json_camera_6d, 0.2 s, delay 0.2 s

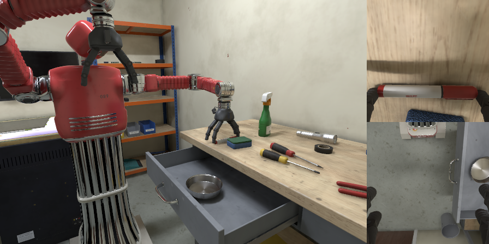R -227 -129 603, 3 97 23, 88 -14 45, 126, tips 18 -74 147, 18 74 147, -18 74 147, -18 -74 147. L 201 77 965, 3 97 23, 89 -13 44, 126, tips 19 89 137, 18 -89 137, -18 -73 145, -18 73 145. Camera 1179, -3 -97 -23
{"right": {"position": [-0.227, -0.129, 0.603], "rotation": [-0.467, -0.188, 0.864, 0.884, -0.136, 0.448], "gripper": 0.126, "thumb": [0.018, -0.074, 0.147], "index": [0.018, 0.074, 0.147], "middle": [-0.018, 0.074, 0.147], "ring": [-0.018, -0.074, 0.147]}, "left": {"position": [0.201, 0.077, 0.965], "rotation": [-0.455, -0.187, 0.871, 0.890, -0.133, 0.436], "gripper": 0.126, "thumb": [0.019, 0.089, 0.137], "index": [0.018, -0.089, 0.137], "middle": [-0.018, -0.073, 0.145], "ring": [-0.018, 0.073, 0.145]}}

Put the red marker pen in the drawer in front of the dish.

{"right": {"position": [-0.227, -0.129, 0.603], "rotation": [-0.467, -0.188, 0.864, 0.884, -0.137, 0.448], "gripper": 0.126, "thumb": [0.018, -0.074, 0.147], "index": [0.018, 0.074, 0.147], "middle": [-0.018, 0.074, 0.147], "ring": [-0.018, -0.074, 0.147]}, "left": {"position": [0.183, 0.033, 0.934], "rotation": [-0.354, -0.201, 0.913, 0.935, -0.111, 0.338], "gripper": 0.126, "thumb": [0.019, 0.089, 0.137], "index": [0.018, -0.089, 0.137], "middle": [-0.018, -0.060, 0.149], "ring": [-0.018, 0.061, 0.149]}}
